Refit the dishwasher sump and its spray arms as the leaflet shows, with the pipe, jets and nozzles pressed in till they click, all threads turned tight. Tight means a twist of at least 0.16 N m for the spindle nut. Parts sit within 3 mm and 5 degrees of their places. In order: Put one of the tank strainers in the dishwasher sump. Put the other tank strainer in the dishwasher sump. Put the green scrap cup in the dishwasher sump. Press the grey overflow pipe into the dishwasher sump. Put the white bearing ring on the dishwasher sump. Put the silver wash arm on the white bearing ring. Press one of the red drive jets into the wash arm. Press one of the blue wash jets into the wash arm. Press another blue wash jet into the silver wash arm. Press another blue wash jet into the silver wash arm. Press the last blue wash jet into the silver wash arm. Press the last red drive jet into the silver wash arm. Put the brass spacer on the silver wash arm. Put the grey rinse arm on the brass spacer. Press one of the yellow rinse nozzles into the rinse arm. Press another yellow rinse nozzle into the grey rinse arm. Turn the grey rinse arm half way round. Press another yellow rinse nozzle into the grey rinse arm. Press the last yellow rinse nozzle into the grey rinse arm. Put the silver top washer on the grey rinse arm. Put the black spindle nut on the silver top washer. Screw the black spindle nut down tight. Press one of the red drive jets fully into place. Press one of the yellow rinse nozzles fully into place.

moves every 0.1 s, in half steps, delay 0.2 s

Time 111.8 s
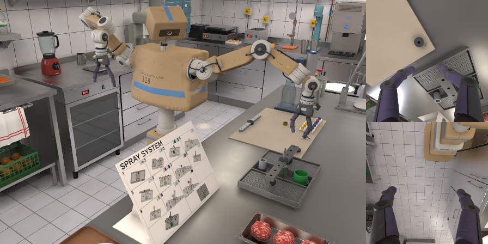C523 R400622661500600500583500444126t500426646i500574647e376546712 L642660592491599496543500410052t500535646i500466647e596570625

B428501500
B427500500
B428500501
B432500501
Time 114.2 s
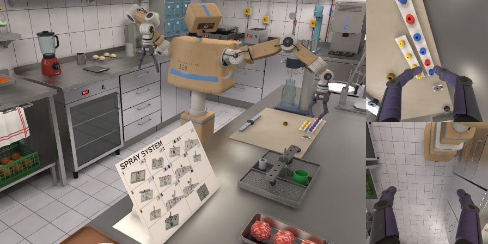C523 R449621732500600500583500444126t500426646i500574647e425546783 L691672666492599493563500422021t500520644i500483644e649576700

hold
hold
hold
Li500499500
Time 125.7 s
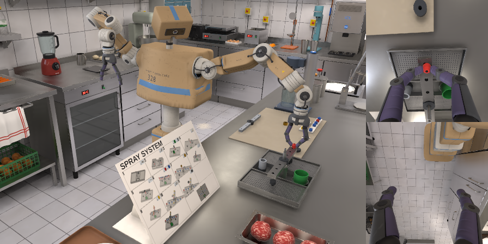C523 R405621666500600500583500444126t500426646i500574647e381546718 L629666571495600493582500443012t500514645i500486646e597576617

L498506506481502514500
hold
hold
L496506498499500502500
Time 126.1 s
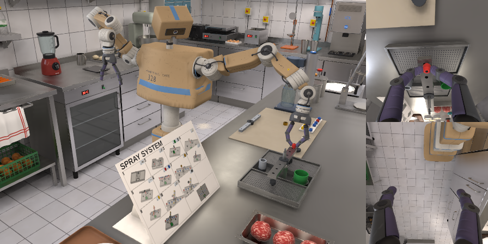C523 R405621667500600500582500443126t500426646i500574647e381546717 L630667572484596477582500443012t500514645i500486646e604578629

hold
L496504500
hold
hold
hold
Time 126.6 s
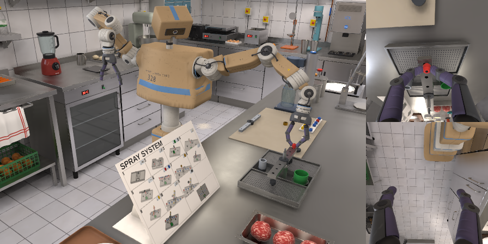C523 R405621666500600500583500444126t500426646i500574647e381546717 L630667571484596477582500443012t500514645i500486646e604578630

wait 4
L496494500
L496484500
L496474500
L498470504
L498476504503500497500
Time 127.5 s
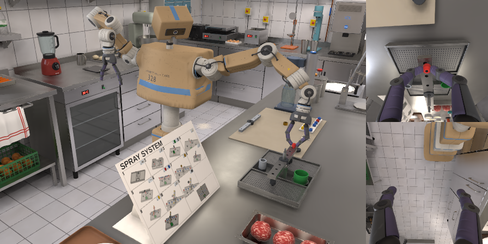C523 R405621666500600500582500443126t500426646i500574647e381546717 L630665571484596477582500443012t500514645i500486646e604577630

L499486502507500494500
L499492502509500493500
L499496502511500494500
L497498501511500494500
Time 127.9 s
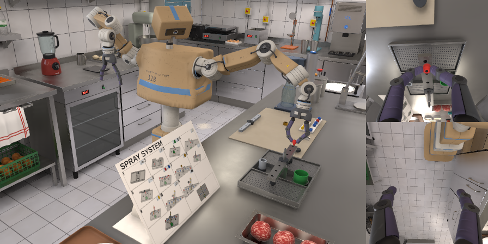C523 R405621666500600500582500443126t500426646i500574647e381546718 L630661571486597481582500443012t500514645i500486646e602574629

L497498501511500494500
L497496501509500493500
L497496501509500493500
L499496502511500494500
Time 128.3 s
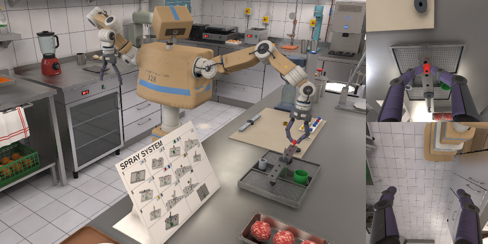C523 R405621666500600500583500443126t500426646i500574647e381546718 L629662571491599489582501443012t500514645i500486646e599573623

L499496502511500494500
L499496502510500491500
L497498501509500493500
L497498501509500493500
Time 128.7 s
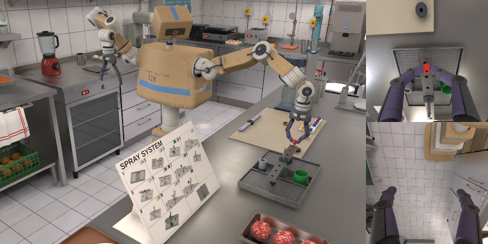C523 R405621666500600500583500443126t500426646i500574647e381546718 L629661571495600496582502443012t500514645i500486646e596573618

L497498501509500495500
hold
hold
hold
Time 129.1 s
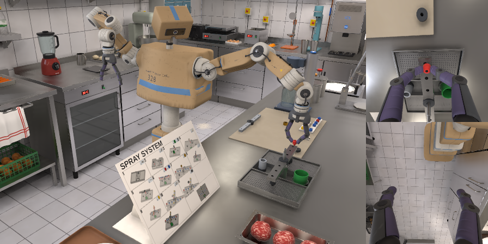C523 R405622666500600500583500443126t500426646i500574647e381546718 L629662570500600503582502443012t500514645i500486646e592573613

hold
hold
hold
hold
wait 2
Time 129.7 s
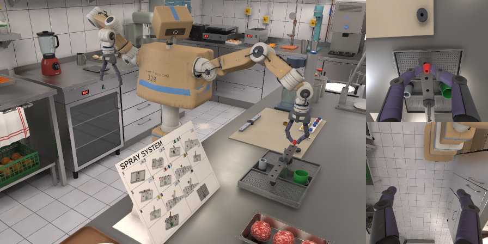C523 R405621666500600500582500443126t500426646i500574647e381546718 L629662570500600503582502443012t500514645i500486646e592573613

L496500505509496493500
L491504507517492490500t500476487i500539475
L491504505515494491500
hold
hold
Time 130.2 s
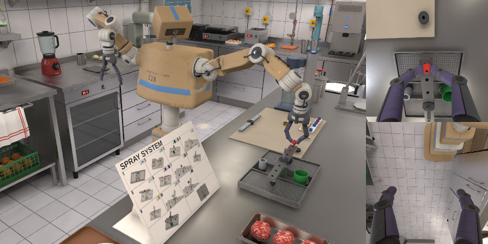C523 R405621666500600500582500443126t500426646i500574647e381546718 L629662571504600509584502445012t500514645i500486646e589574609

hold
hold
hold
hold
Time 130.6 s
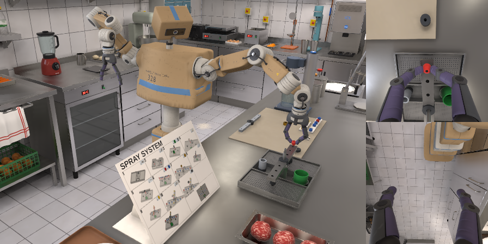C523 R405621666500600500583500444126t500426646i500574647e381546718 L628663571505599512584502446012t500514645i500486646e588574607

L498498504497500501500
L498502506
L498504506
L498506504
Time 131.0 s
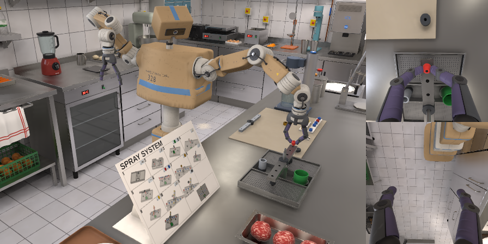C523 R405622666500600500582500443126t500426646i500574647e381546718 L628663571505599511584502446012t500514645i500486646e589574608

L498510504
L498512504
L500510504
L500506504
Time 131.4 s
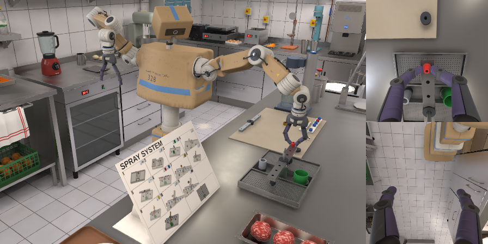C523 R405621666500600500582500443126t500426646i500574647e381546718 L628665571505599511584502446012t500514645i500486646e589575608

L498502504
L497502501
L496502500
L496500500
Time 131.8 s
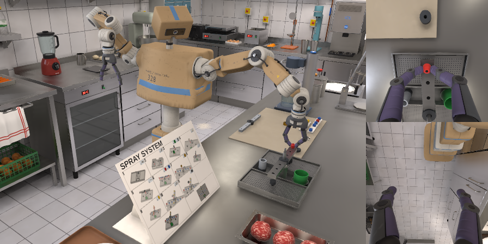C523 R405622666500600500582500443126t500426646i500574647e381546718 L628667571505599511584502446012t500514645i500486646e590576608

L496500498
L496500498497500501500
L498498504486500507500
L502498510476500516500
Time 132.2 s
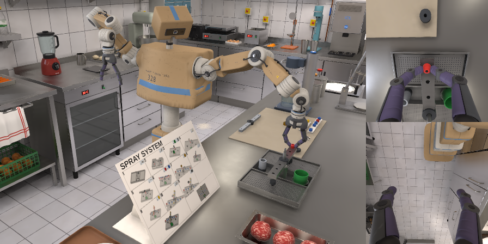C523 R405621666500600500583500444126t500426646i500574647e381546718 L628667570505599511584502446012t500514645i500486646e589577607

L503500512470500520500
L503500512470500520500
L502500510468500519500
L502502510471500518500
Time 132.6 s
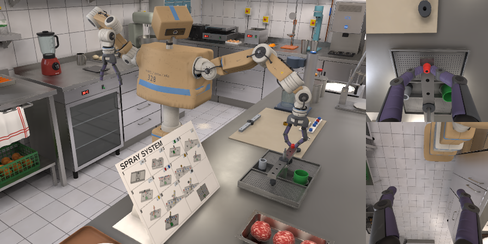C523 R405621666500600500583500444126t500426646i500574647e381546718 L628667571496600497584502446012t500514645i500486646e597575617

L501502507482500512500
L498504504
hold
hold
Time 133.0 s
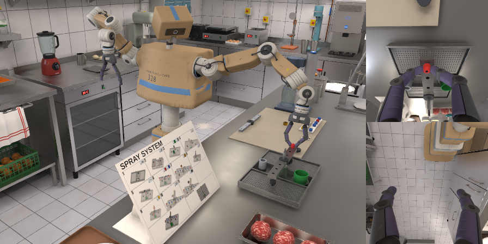C523 R405621666500600500582500443126t500426646i500574647e381546717 L629667572485596478584501446012t500514645i500486646e604577630

hold
hold
hold
L497502501502502501500
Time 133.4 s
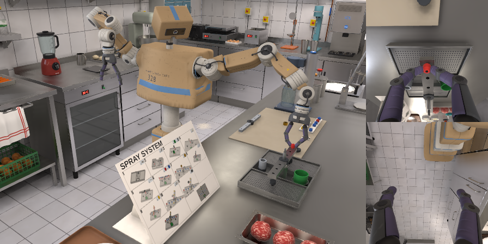C523 R405622666500600500583500444126t500426646i500574647e381546717 L629667572484596478584501446012t500514645i500486646e604577630

L497504501
L497508501
L497510501
L497512501
